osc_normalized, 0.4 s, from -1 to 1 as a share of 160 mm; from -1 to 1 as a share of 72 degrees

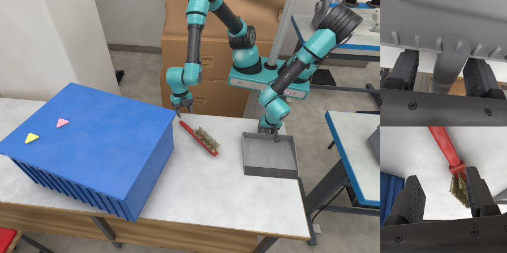R 596 -383 876, 15 22 -96, -68 73 6, 52. L 502 24 791, -25 -6 -97, 20 -98 0, 56. Camera 1353 -130 1668, -64 -19 -75, -30 96 1

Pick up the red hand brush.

[-0.027, 0.022, -0.413, -0.028, -0.034, 0.159, -0.11, 0.000, 0.000, 0.000, 0.000, 0.000, 0.000, -0.19]
